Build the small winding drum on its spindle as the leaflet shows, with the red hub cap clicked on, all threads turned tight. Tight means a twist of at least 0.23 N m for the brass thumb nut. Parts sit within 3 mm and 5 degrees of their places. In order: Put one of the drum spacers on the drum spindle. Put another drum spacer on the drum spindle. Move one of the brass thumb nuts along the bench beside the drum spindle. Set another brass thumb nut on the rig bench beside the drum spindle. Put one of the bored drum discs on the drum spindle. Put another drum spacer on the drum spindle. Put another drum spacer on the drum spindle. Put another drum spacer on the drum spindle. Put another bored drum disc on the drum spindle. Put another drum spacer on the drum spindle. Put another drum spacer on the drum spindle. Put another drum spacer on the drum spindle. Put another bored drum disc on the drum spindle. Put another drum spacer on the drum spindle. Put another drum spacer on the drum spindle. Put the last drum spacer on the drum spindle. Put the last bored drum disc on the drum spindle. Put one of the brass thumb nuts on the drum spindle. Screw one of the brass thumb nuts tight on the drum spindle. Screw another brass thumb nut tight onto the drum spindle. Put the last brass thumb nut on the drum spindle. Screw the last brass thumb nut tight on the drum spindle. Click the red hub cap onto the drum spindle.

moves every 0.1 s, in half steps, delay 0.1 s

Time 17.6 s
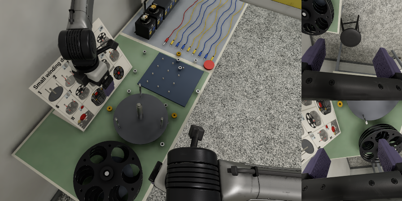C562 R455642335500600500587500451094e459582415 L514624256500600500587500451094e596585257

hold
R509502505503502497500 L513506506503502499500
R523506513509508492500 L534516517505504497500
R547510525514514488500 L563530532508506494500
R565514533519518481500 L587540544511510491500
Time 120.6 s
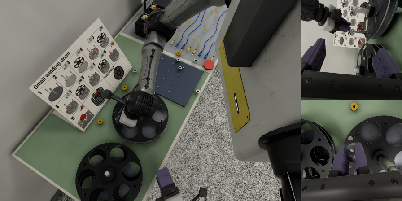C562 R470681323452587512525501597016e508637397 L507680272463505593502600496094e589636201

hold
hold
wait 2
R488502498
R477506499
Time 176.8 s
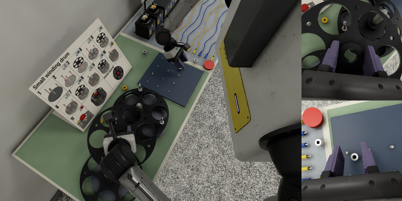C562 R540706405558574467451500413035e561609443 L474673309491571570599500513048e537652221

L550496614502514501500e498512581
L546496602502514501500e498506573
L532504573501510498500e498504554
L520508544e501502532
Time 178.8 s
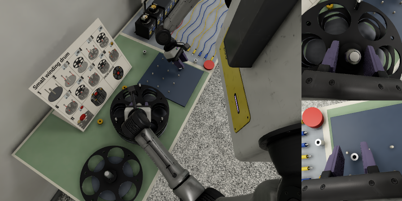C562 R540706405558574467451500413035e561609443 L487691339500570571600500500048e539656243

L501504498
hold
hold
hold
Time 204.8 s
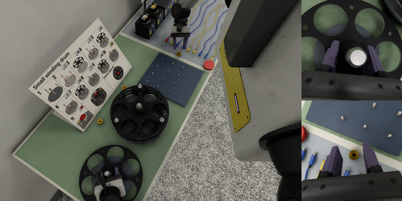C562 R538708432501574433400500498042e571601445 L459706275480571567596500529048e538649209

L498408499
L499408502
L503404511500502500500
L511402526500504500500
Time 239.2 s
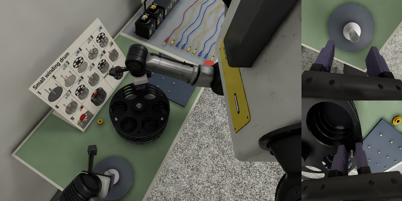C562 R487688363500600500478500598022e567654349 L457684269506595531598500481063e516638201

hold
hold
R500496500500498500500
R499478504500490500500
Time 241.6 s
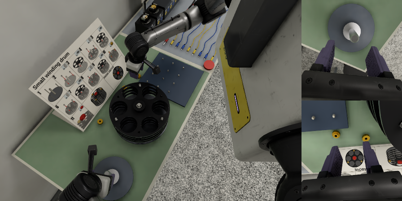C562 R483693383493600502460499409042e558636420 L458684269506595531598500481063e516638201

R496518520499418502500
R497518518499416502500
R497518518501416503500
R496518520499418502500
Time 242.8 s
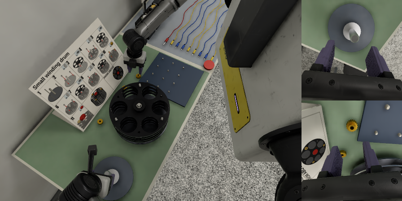C562 R480705394498599488597500478042e542618437 L457684269506595531598500481063e516638201

R498518520500418500500
R498518518499420502500
R498518518497422501500
R497516516498436499500
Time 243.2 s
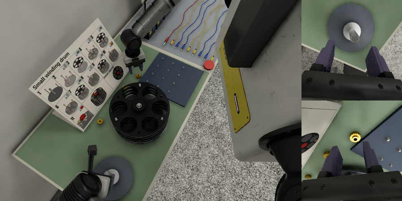C562 R480709399505599488591500542042e537617437 L457684269506595531598500481063e516638201

R498510512500456500500
R500506506500476500500
hold
hold
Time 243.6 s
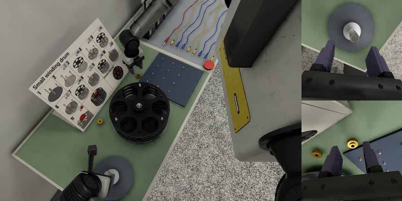C562 R480711401508599489576501564042e534616436 L457684269506595531598500481063e516638201

hold
R501522496500500500500
R504542495
R504552493
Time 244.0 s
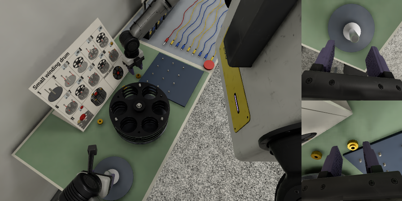C562 R480714401509599489576501565042e534617435 L457684269506595531598500481063e516638201

R503544497
R500526500
hold
hold
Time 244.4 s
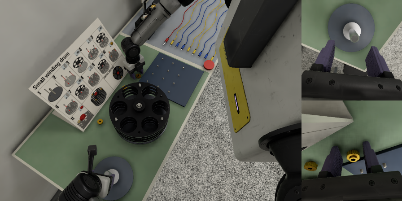C562 R480721400509599489576500565042e533622431 L457684269506595531598500481063e516638201

R500500500500500500460
R500500500501500498460
R500500500501500498460
R500500500500500500500
hold
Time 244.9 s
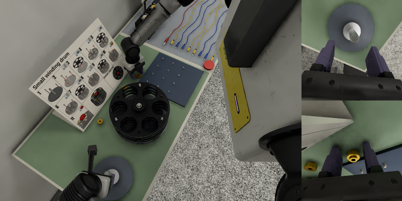C562 R480721400509599489576500565042e533623431 L457684269506595531598500481063e516638201

R500500500500500500464
hold
hold
hold
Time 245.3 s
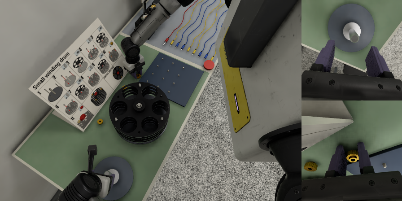C562 R480721400509599489576500565025e533623431 L457684269506595531598500481063e516638201

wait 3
R503474499501498503500
R509450497505498506500
R535448490517494518500
R562462475532488531500
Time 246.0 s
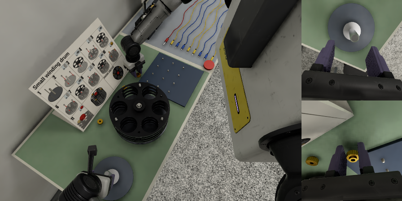C562 R480718400508599490575500566025e534620434 L457684268506595531598500481063e516638201

R581476462540484540500
R581484460541486544500
R577488461540486546500
R580492460540486548500
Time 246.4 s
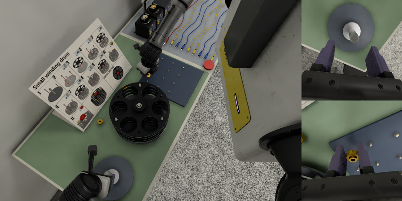C562 R495710394482597516569501573025e546617438 L458684269506595531598500481063e516638201

R582494459540484548500
R589496456542484553500
R594498454543484557500
R597502451542482559500e568556429
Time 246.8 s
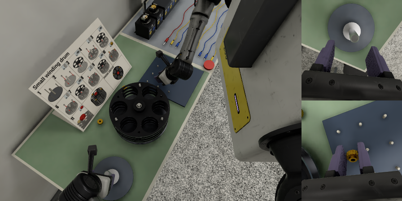C562 R511708386449578537560502580025e560625431 L457684269506595531598500481063e516638201

R591502451539482556500
R569506461530486545500
R544514474518492529500
R521522488510496514500
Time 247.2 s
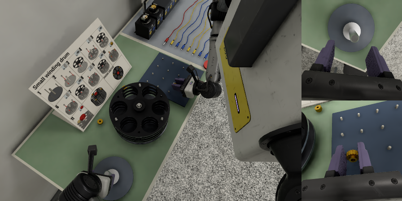C562 R529709377421541545550501586025e572636417 L458684269506595531598500481063e516638201

R508526496
R502522501
R500512500
hold
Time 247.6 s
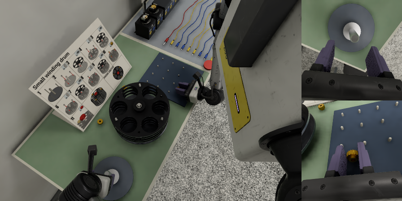C562 R532713375418534546549500587025e574639411 L458684269506595531598500481063e516638201

hold
R500500500500500500516
hold
hold
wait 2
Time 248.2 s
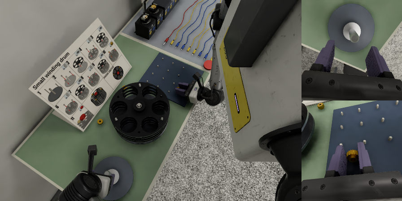C562 R532714375418534546549500587025e574639411 L458684269506595531598500481063e516638201

hold
R503496499
R510476495
R518456489497500497504
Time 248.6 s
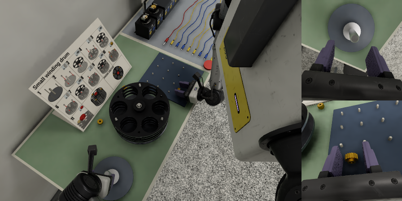C562 R532714375418534546549500587041e574639411 L457684269506595531598500481063e516638201

R514454494486500477500
R504466499474500454500
R494484506467500439500e470446575
R492500504463498432500
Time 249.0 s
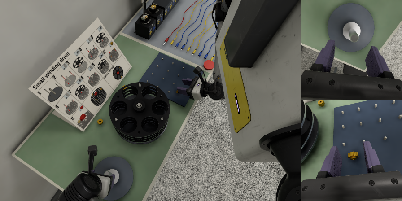C562 R535706374425551542549500587045e575633419 L458684269506595531598500481063e516638201

R494508500459498429500
R496508501459500429500
R497508501461500429500
R497508501463500432500
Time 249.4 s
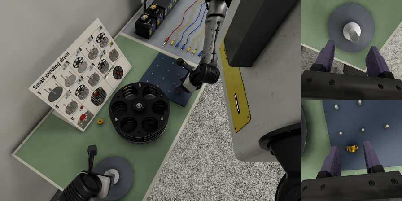C562 R534706374460589522548500588045e566622432 L458684269506595531598500481063e516638201

R498506499462500434500
R498504499464500434500
R499502502465500437500
R497500503467500437500
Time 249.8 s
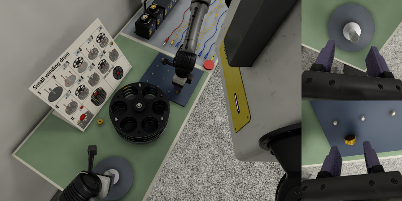C562 R534707374505600497548500588045e553615439 L458684269506595531598500481063e516638201

R497498503468500442500
R496498501473500452500
R496500501481500467500
R500500500
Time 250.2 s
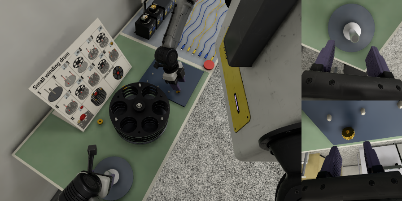C562 R533707374542587476548501588045e544613440 L457684269506595531598500481063e516638201

R500500500497500495500
hold
hold
R498522499503502499500
